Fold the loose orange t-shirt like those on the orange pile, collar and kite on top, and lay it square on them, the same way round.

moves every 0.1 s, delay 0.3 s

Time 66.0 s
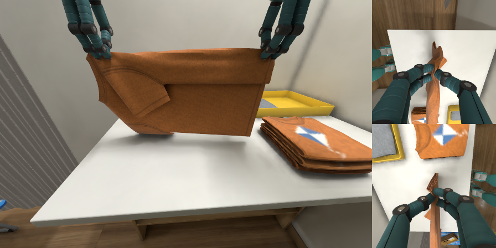C530 R549499330500600509500509400000t500494643i512507645m488507645e602447274 L455500330500600508499492600000t500508643i512492645m488490646e402438273 E500530

R501484491501500500500 L500484492501500500500
R500485491501500500500e504489493 L500484491501500500500
R500486491501500500500 L500485490501500500500
R501486490502500500500 L500486490502500500500
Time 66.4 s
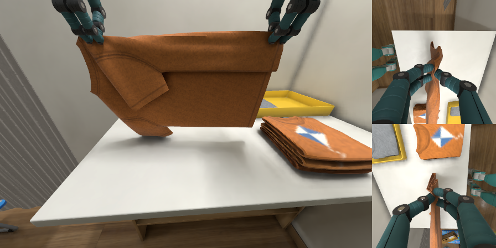C530 R549492327500599510500510401000t500494643i512507645m488507645e604444272 L455493327500600510499490600000t500508643i512492645m488490646e401434270 E500530

R500488489 L500488490
R500488489501500500500 L500489489501500500500
R500489489 L499490489
R501491489501500500500 L499491488501500500500
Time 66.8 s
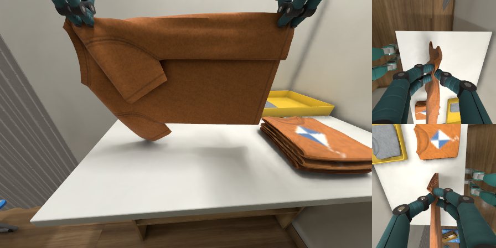C530 R549486323500599513500513401000t500494643i512507645m488507645e606440269 L455486323500599512499488599000t500508643i512492645m488490646e399431267 E500530

R501493488 L500492487
R501493486 L500493486
R500494485 L500494485
R500494485 L500495485
